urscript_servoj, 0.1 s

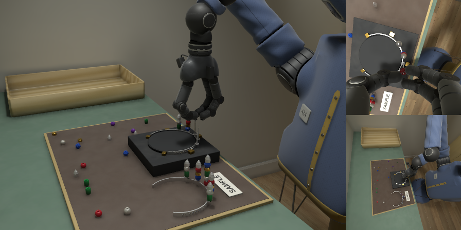R joints 143 25 -108 129 -63 40 -7, 500 -23 887, 0 0 -100, -92 -39 0, 1, tips 0 -14 158, 15 13 160, -15 7 158. Torso joints 335. Base. Camera 767 856 1262, -20 -91 -37, -98 22 0
servoj([2.4949, 0.4415, -1.8902, 2.2599, -1.0929, 0.6937, -0.1195])
rq_move(253)
set_thumb([0.000, -0.014, 0.158])
set_index([0.015, 0.013, 0.160])
set_middle([-0.015, 0.007, 0.158])
set_torso([0.335])
set_base([0.000, 0.000, 0.0000])

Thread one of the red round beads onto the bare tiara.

servoj([2.4638, 0.4350, -1.9031, 2.2826, -1.0750, 0.6443, -0.0984])
rq_move(255)
set_thumb([0.000, -0.011, 0.156])
set_index([0.015, 0.008, 0.159])
set_base([0.000, 0.000, -0.0002])
